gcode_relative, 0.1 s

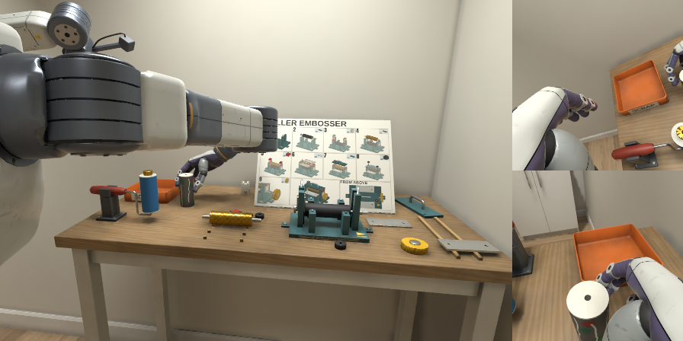R 626 -281 62, -42 45 -79, 74 68 -1, 60, tips 15 9 124, 24 84 125, 6 85 125, -10 41 65, -21 39 59. L 512 -97 276, 0 0 -100, -100 0 0, 96, tips 15 12 123, 21 -106 124, 4 -106 125, -13 -107 122, -28 -104 102. Base. Camera -299 -344 335, 96 -16 -24, -16 -99 1

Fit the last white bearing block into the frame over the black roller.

T1 G91 G1 X2.9 Y-2.2 Z7.0 A0.0 B0.0 C0.0 S60.4
